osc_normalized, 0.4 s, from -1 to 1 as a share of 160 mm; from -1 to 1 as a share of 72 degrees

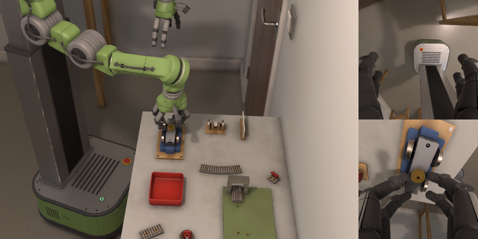R 519 -198 78, -13 16 -98, -79 -61 0, 31, tips 18 -24 147, 18 23 147, -18 21 146, -18 -21 146. L 350 169 160, 0 0 -100, 0 -100 0, 126, tips 18 74 147, 18 -74 147, -18 -74 147, -18 74 147. Base. Camera 982 -1266 1148, -28 69 -67, 93 38 1

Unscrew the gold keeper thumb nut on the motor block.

[0.081, 0.010, 0.000, -0.003, 0.002, -0.659, 0.51, 0.000, 0.000, 0.000, 0.000, 0.000, 0.000, 0.000, 0.009, 0.002, 0.000, 0.000, 0.000, 0.000, -0.002, 0.000, 0.000, 0.000, 0.000, -1.00, 0.000, 0.000, 0.000, 0.000, 0.000, 0.000, 0.000, 0.000, 0.000, 0.000, 0.000, 0.000, 0.000, 0.000, 0.000]
